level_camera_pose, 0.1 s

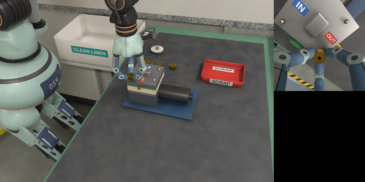R -46 468 620, 0 100 0, -7 0 -100, 19, tips 0 -17 146, 15 10 146, -15 9 146. Base. Camera 603, -4 66 75, 100 6 0
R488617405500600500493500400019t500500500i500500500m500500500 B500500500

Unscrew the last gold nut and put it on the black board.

R488617405501600500540500408004t500515493i482488488m519489488
